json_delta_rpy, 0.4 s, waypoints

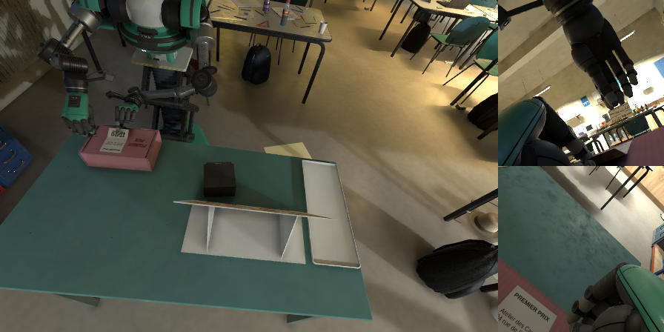R 609 -53 932, 1 1 -100, 99 15 1, 0, tips 14 43 124, 22 53 126, 4 51 125, -12 51 122, -28 53 109. L 529 -13 878, 87 3 -50, -48 -20 -85, 0, tips 15 -39 124, 17 -49 125, 6 -45 63, -10 -43 56, -22 -42 51. Base. Camera 1165 471 1557, -62 6 -78, -7 99 13

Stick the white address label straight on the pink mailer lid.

{"right": {"position": {"x": -9.0, "y": 24.2, "z": -15.4}, "rotation": {"roll": 0.0, "pitch": 0.0, "yaw": -2.7}, "thumb": {"thumb_x": 0.6, "thumb_y": 2.7, "thumb_z": -0.8}, "index": {"index_x": -1.0, "index_y": -2.9, "index_z": -0.7}, "middle": {"middle_x": 0.1, "middle_y": -0.7, "middle_z": -0.3}, "little": {"little_x": -0.1, "little_y": -0.5, "little_z": 0.0}}, "left": {"position": {"x": -0.5, "y": -0.1, "z": 0.0}, "rotation": {"roll": 0.0, "pitch": 0.1, "yaw": 0.0}, "thumb": {"thumb_x": 1.0, "thumb_y": -9.3, "thumb_z": -2.9}, "index": {"index_x": 0.6, "index_y": 4.0, "index_z": -2.0}, "middle": {"middle_x": 0.0, "middle_y": -0.1, "middle_z": 0.0}, "ring": {"ring_x": -0.3, "ring_y": 0.6, "ring_z": -0.1}, "little": {"little_x": 0.4, "little_y": 0.0, "little_z": -0.1}}, "base": {"forward": -0.1, "left": 0.1, "turn_left": 0.0}}
